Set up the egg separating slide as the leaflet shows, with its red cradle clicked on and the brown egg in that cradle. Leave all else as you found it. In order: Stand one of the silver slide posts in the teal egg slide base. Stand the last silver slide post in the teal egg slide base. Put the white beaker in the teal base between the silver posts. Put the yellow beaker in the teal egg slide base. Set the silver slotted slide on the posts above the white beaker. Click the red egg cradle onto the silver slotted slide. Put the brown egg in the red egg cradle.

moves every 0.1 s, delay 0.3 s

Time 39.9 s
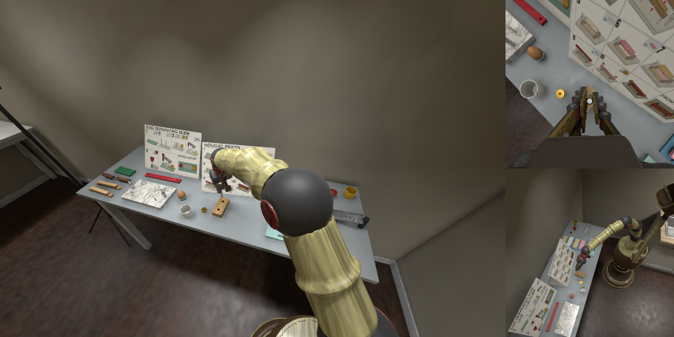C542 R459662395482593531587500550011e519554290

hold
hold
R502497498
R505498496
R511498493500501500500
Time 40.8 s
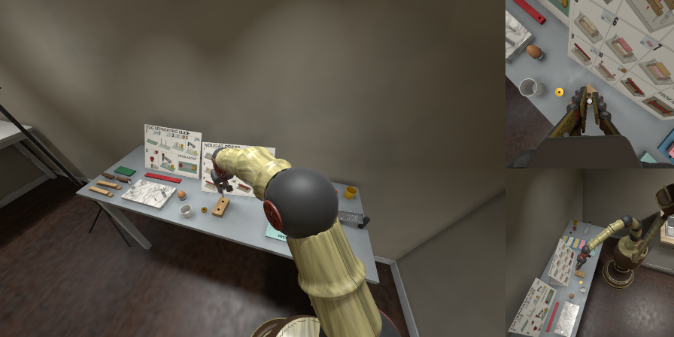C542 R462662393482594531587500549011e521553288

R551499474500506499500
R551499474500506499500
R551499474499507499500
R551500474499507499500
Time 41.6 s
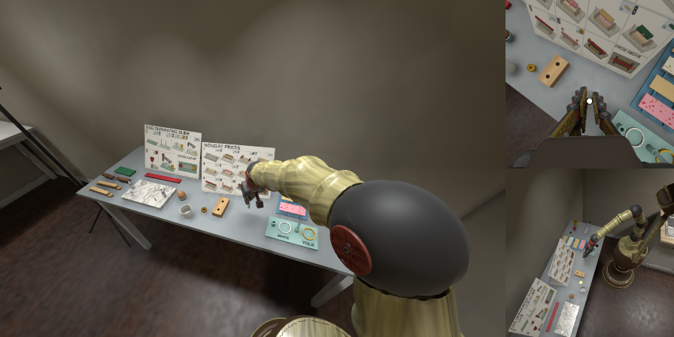C542 R499663375487593533594500535011e537541270

R543502478499508500500
R536503481499507500500
R526502487499505499500
R516501492500503499500
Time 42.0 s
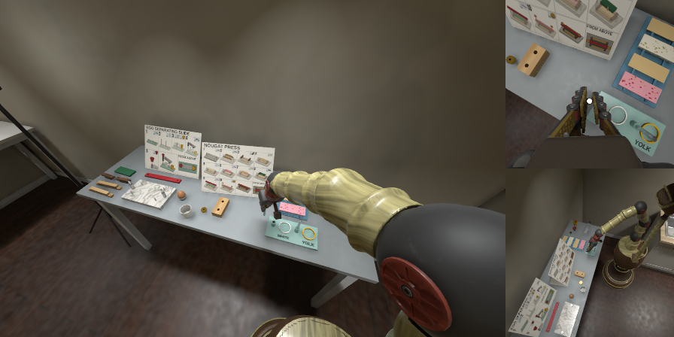C542 R518664366491593535597500524011e544538260

R508500496
hold
hold
hold
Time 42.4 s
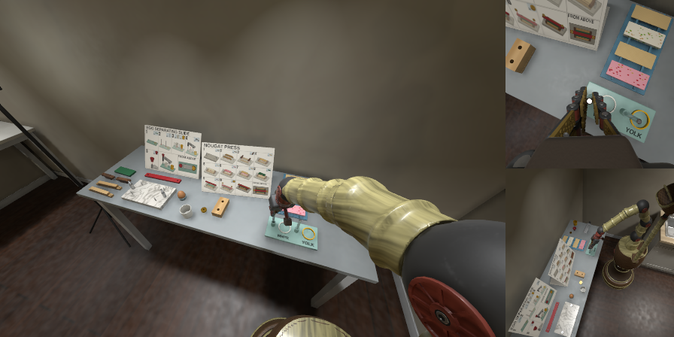C542 R527665361493594535598500518011e547537256

hold
R501500499
R501502499
R501503499
R501503498
R501504498
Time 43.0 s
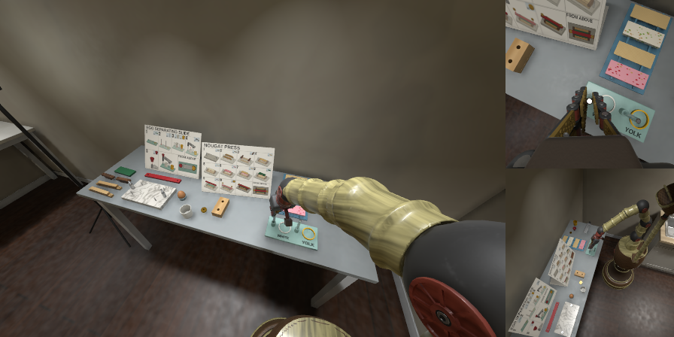C542 R527666361494594535598500518011e547537255

R501505498
R500504499
R500504499
R501504499
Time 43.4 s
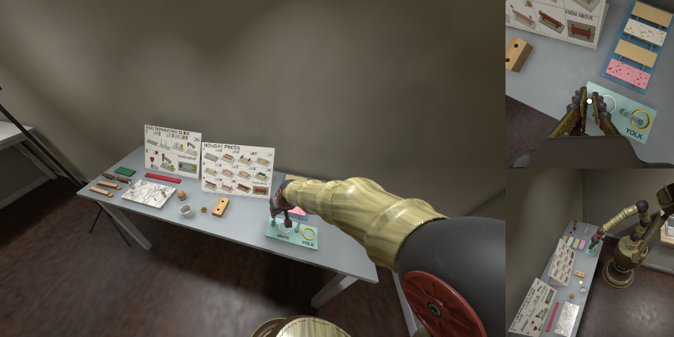C542 R527668361493594535598500518011e547538257

R501504499
R501504499
R501504498
R501504498
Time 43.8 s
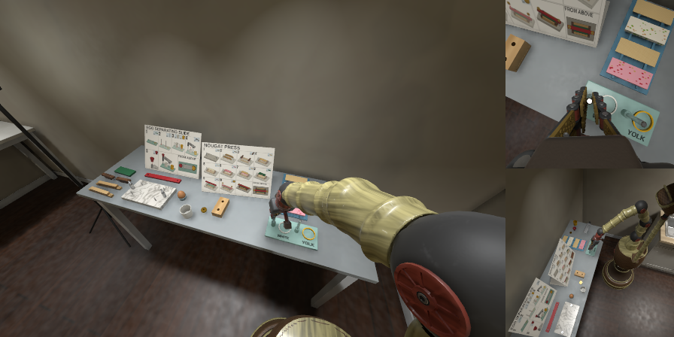C542 R527671361494594535598500518011e546538258

R501504499
R501504499
R501505499
R501504498
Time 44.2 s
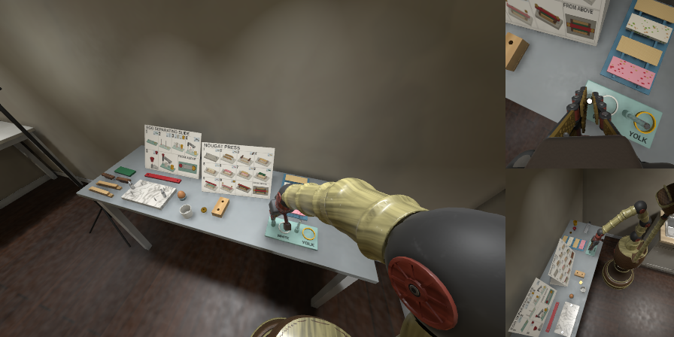C542 R527673361493593535598500518011e546539260

R501504498
R501504499
R501504499
R501503499
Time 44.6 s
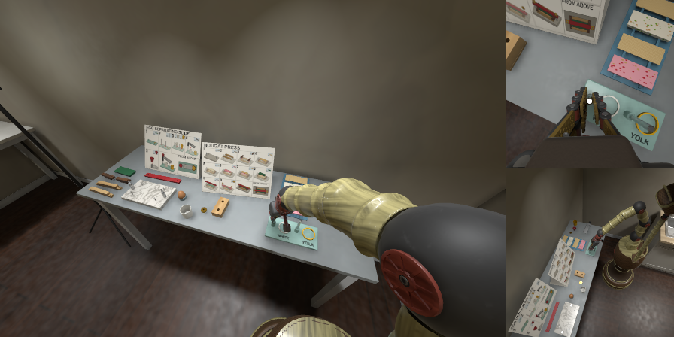C542 R527676361493594535598500518011e546540261

hold
R501498499
hold
hold
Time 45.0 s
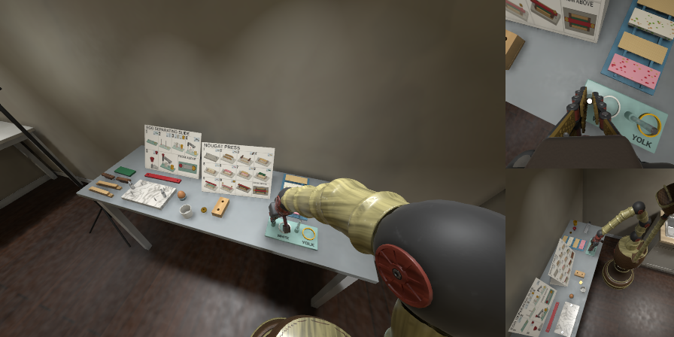C542 R527677361493593535598500518011e546540263

hold
R501498498
hold
R501498498500500500517
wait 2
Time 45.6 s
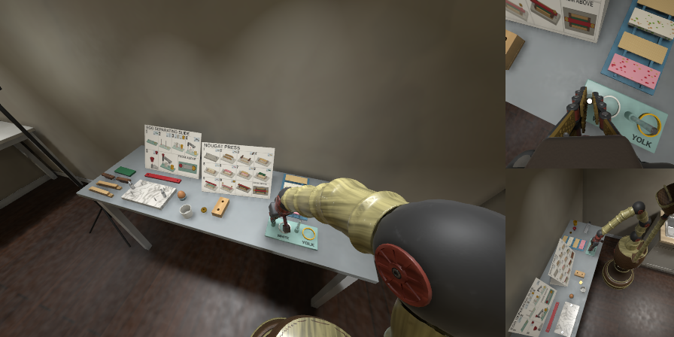C542 R527677361493594535598500518011e546540263

hold
hold
hold
hold
hold
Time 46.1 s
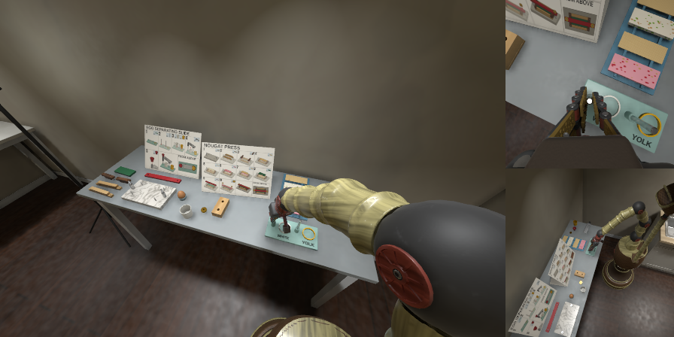C542 R527677361493594535598500518013e546540263

hold
hold
hold
R501495499
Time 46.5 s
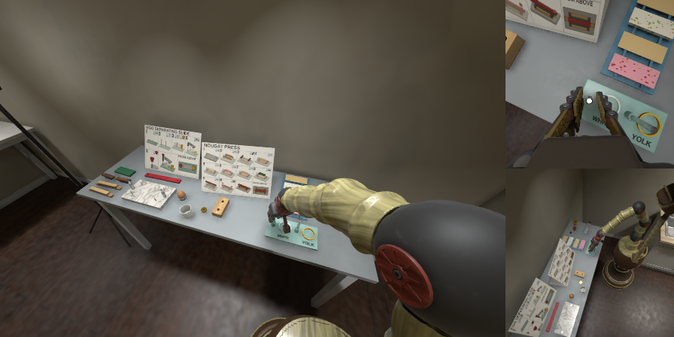C542 R527677361493594535598500518028e546540263

R501491499
R501484499
R500478499
R500472499
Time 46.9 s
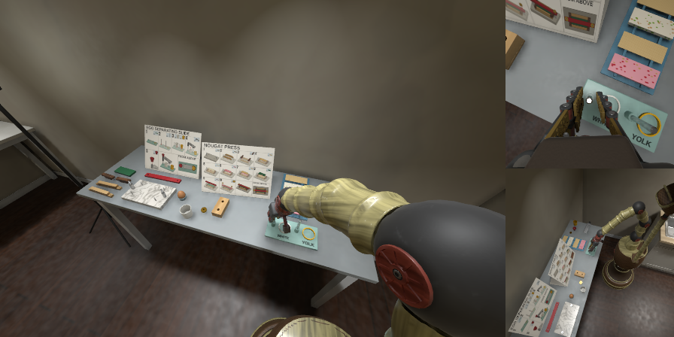C542 R527677361493594535598500518028e546540262

R500471499
R498474500
R494479501500499500503
R486487501500497500500
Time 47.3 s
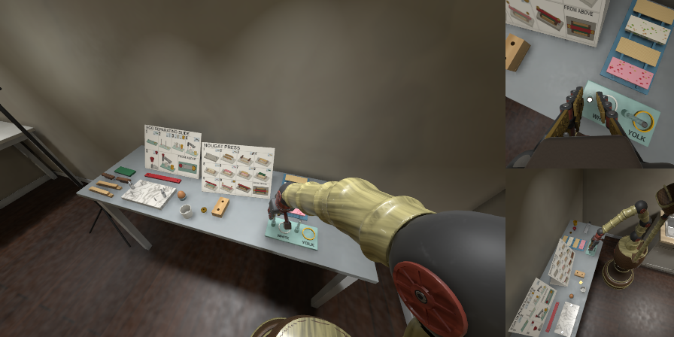C542 R527669361493594535598500518028e547538257

R478492502500495500510
R468496503500493500500
R461498505500492500518
R455500505500491501500
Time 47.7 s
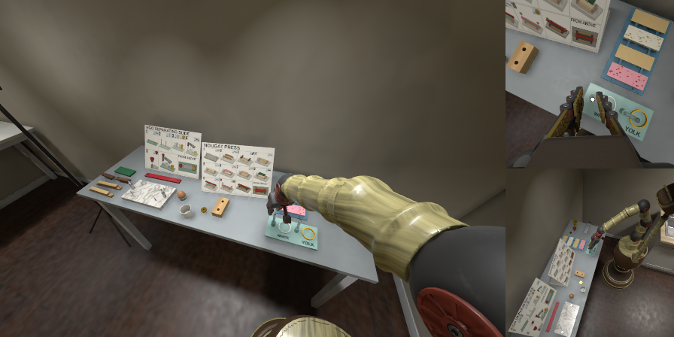C542 R524661362493594535598500520028e547536254

R451500505501491501521
R447499506501490501500
R444499506501490501513
R444500507500490501500
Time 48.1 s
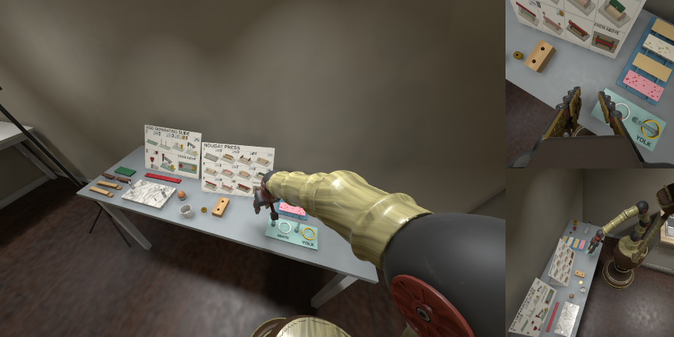C542 R509661364490594533595500530042e543537258

R445500506500490501514
R445501506500490501500
R445501506500491501512
R445502507500492501500
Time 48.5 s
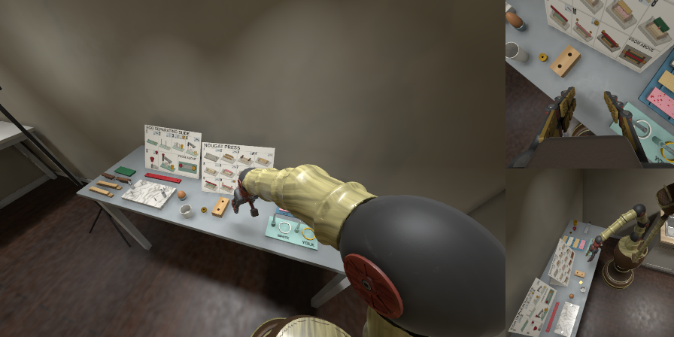C542 R487661367486594532591499542064e536540265

R445502507501492501506
R445503507501492501500
R445503506501493501500
R446505506500493502500
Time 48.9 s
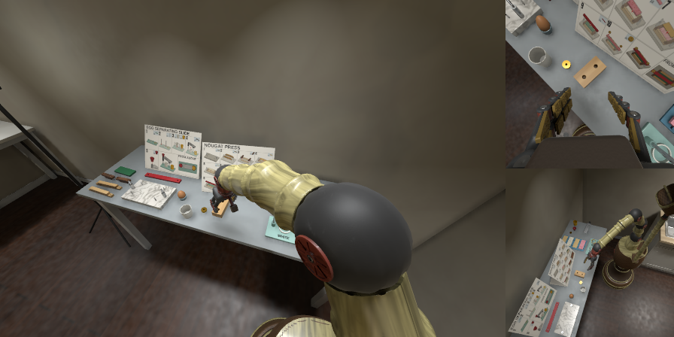C542 R465663370482594530585499553079e526544273

R446506507500493502500
R448508507500494501500
R449510506501495501500
R455512505501495501500
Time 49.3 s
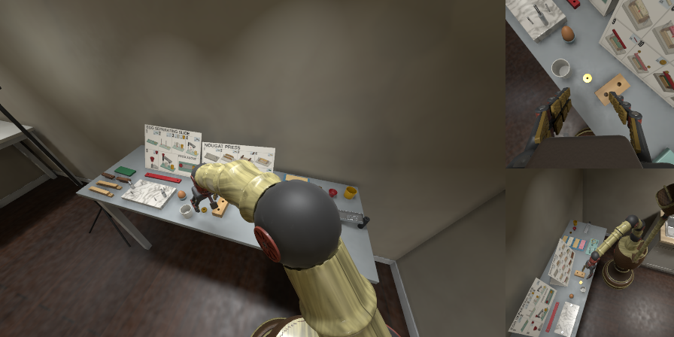C542 R443665372479594528579499561082e515551280

R463512504501496501500
R475509503501497501500
R486506501
R495502499
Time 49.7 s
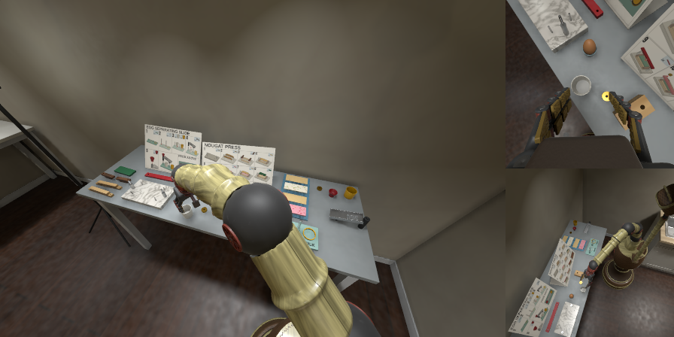C542 R422669375477594526574500567082e503560286

hold
R501498499500500501500
hold
hold
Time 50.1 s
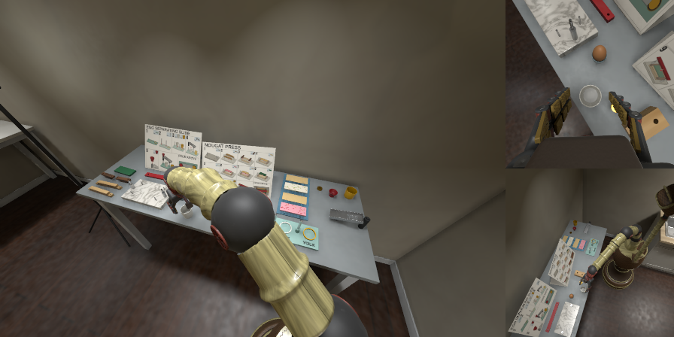C542 R415673376476593526572499569082e499565288

R501503499500500500497
R501509500500500500493
R500518500
R500523501500499501490
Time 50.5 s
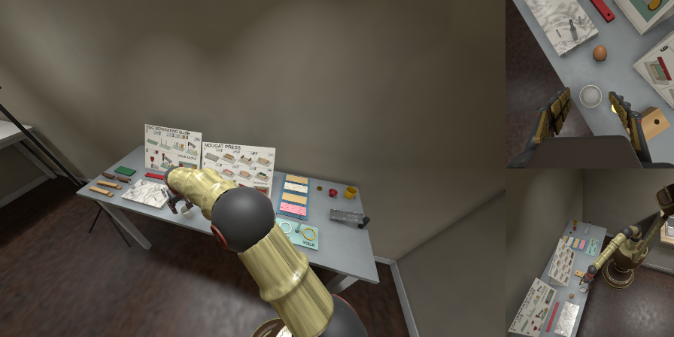C542 R415673376475593526572500569082e499565289

R501524501
R501519501
R501512499
R501507498
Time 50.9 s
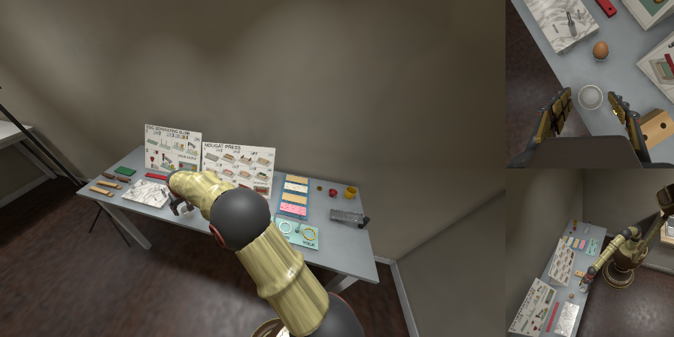C542 R414680377475593525572500569075e497568291

hold
hold
R501497499500500500481
hold
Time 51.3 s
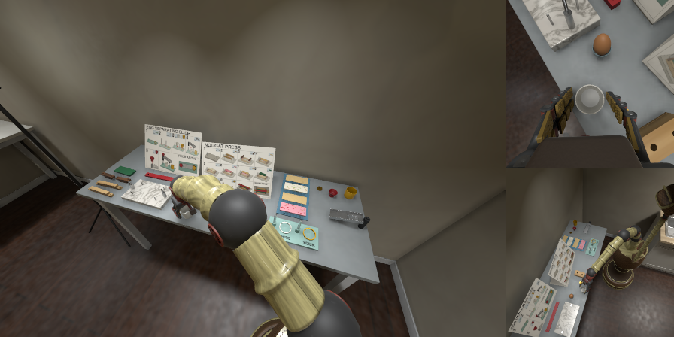C542 R414687377474593525572501570072e496570292

R501498499
hold
hold
hold
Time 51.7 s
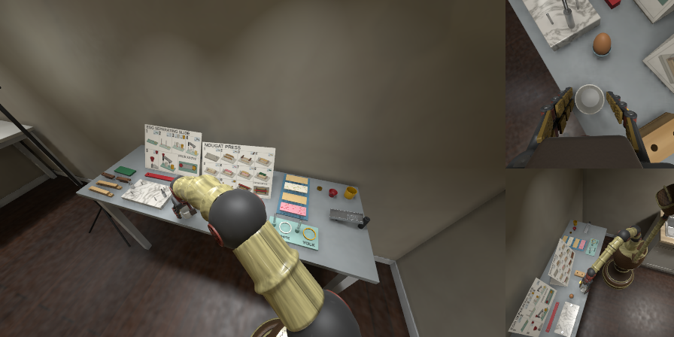C542 R414687377474593525572501570072e496571293

hold
hold
hold
hold
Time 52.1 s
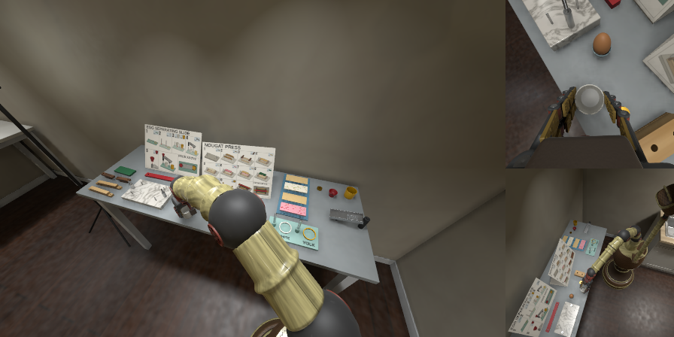C542 R414687377474593525572501570056e496571293

R501495499
R501492498
R503486497
R506481495
R514475491
R522472486500499500500
R532474479
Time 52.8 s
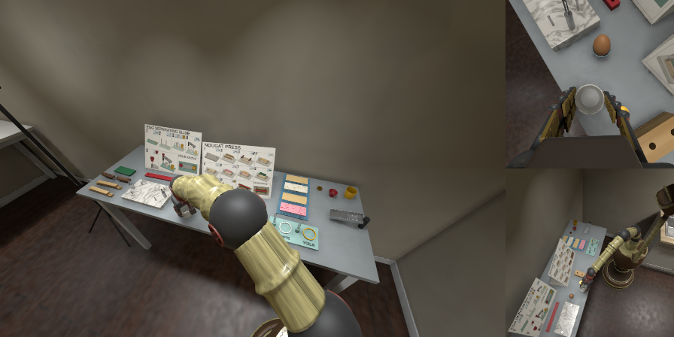C542 R415685377474593525572501570056e497569292

R539477475500499500500
R543484471
R545489471
R545494471
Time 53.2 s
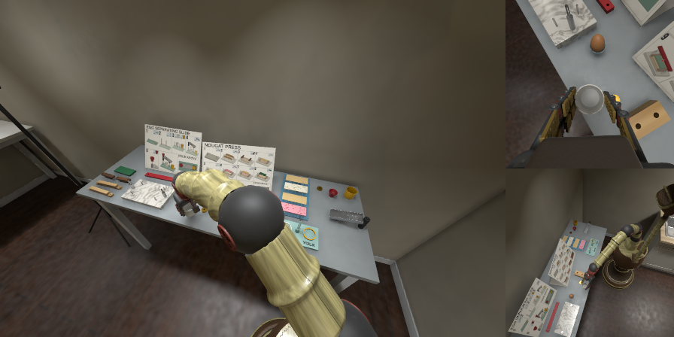C542 R423675372474593525571501570056e504560286

R544496472
R543497471
R543498471
R544498470
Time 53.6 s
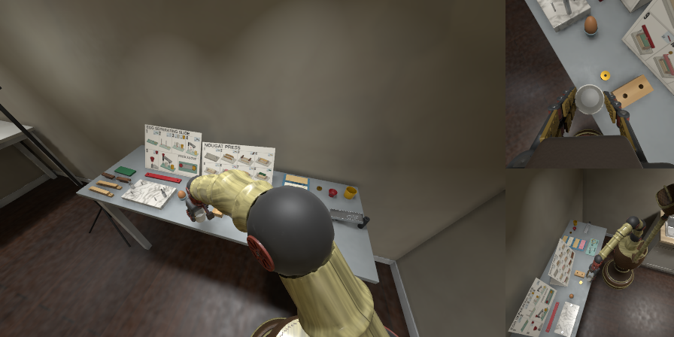C542 R437671363473593526571501571056e516550276

R546499470500501499500
R546498471
R547499470499501499500
R548498470499502499500
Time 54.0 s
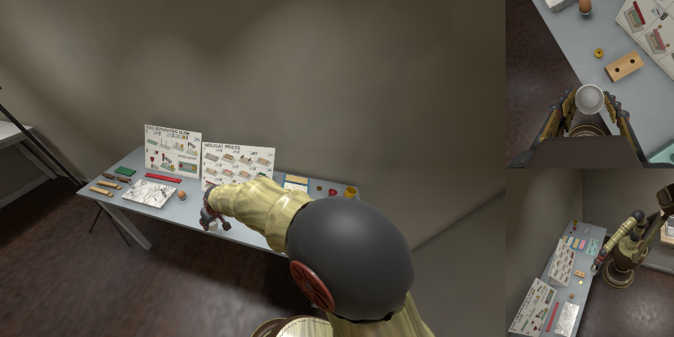C542 R454671352473593526571501571056e527543266

R549499470
R550499470500502499500
R551499472500502499500
R551500475500503499500
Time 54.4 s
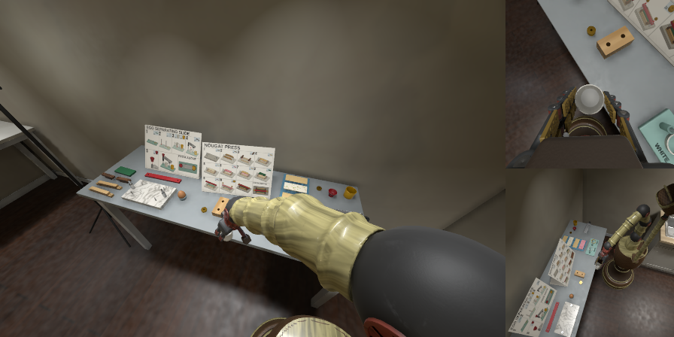C542 R473671340474593526571501570056e538539254

R552501480499504499500
R552501488499505499500
R552501497499505499500
R549503509500506499500
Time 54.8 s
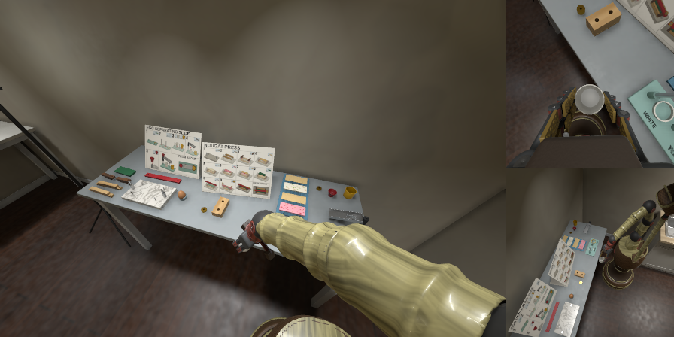C542 R495671328475593527574500567056e548537240

R546504519500507499500
R542504531500508499500
R539505538500507499500
R536505544500507499500
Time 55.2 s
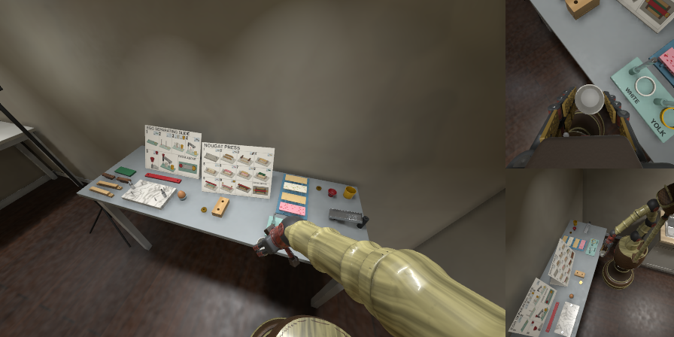C542 R515672327476593528578501562056e551538233

R534506545500507499500
R530506542501506499500
R525506536501504499500
R518504526501503499500
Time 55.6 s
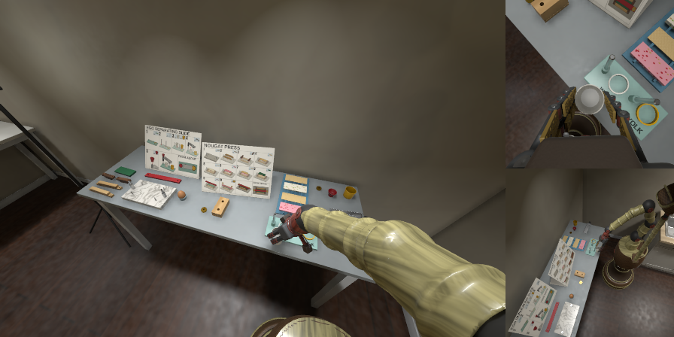C542 R530674340479593530584501555056e550539244

R512503517
R506501508
hold
hold
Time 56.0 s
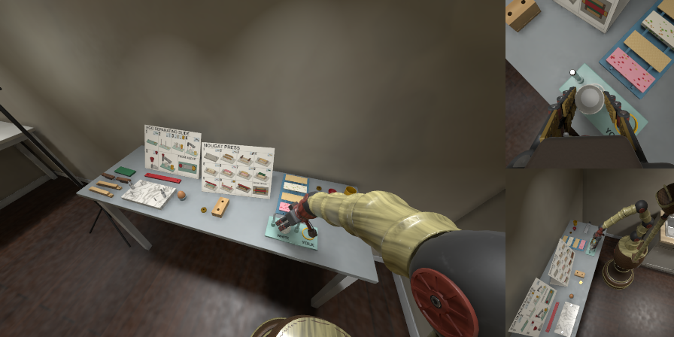C542 R540677355481593530587501550056e551542256

hold
hold
R500500500
R500502500
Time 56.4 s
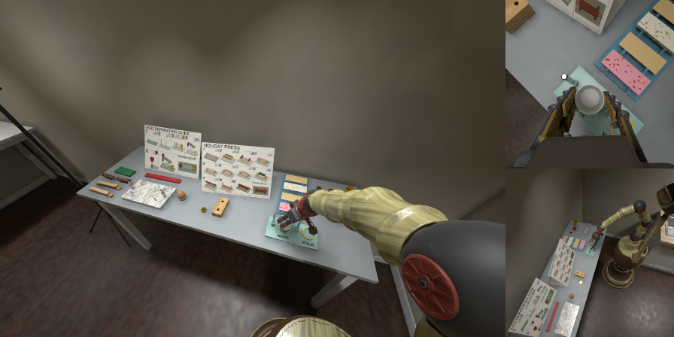C542 R541678357482593531587500549056e552542259

R500503500
R501504499
R501504499
R501504499
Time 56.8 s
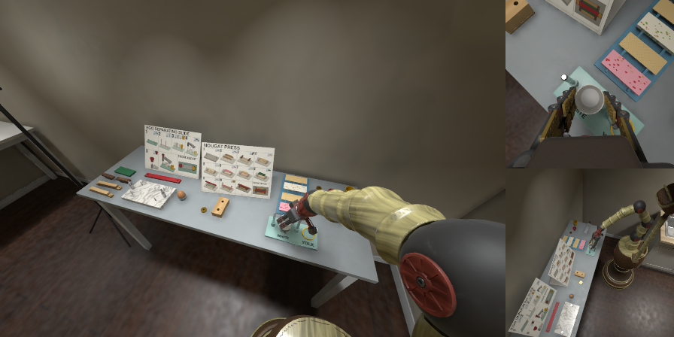C542 R541679357482593531587500549056e552543259

R501504499
R501504499e500501508
R501504499e500501508
R501503499e500502507
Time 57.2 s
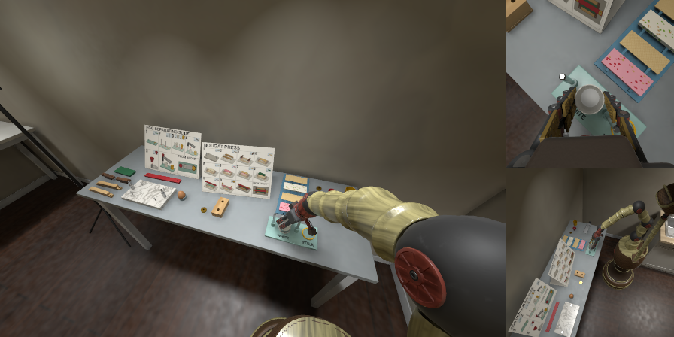C542 R541681357482593531587500549056e552543261

R501498499
hold
hold
hold
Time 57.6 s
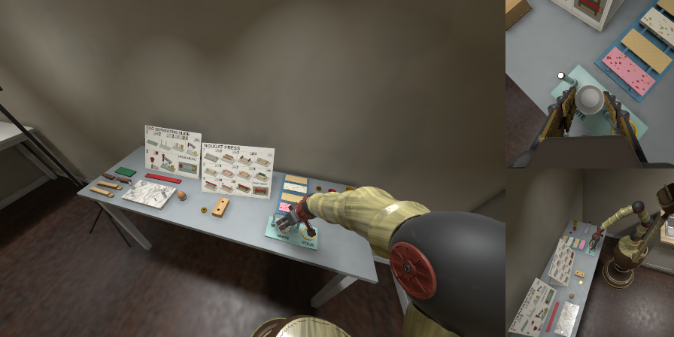C542 R541683358482593531587500549056e552544263

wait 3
R501499500
R501500500
R501502499
R501503499
R501503500
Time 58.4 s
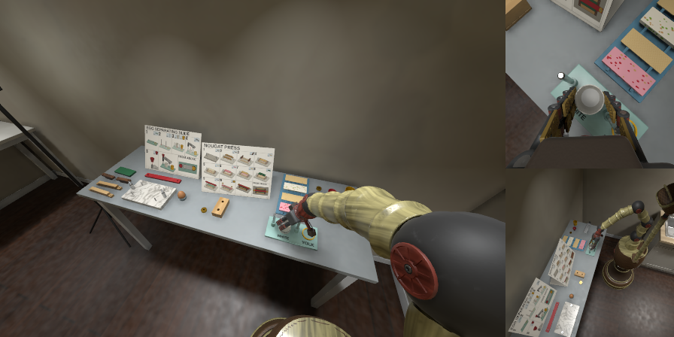C542 R541683357482593531587501549055e552544262

hold
hold
R501498499500500500500
hold
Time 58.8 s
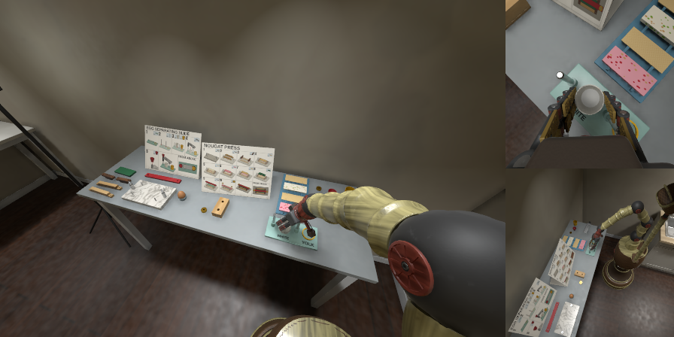C542 R541684357482593531587501549056e552544263

hold
hold
R501498499501500500511
hold
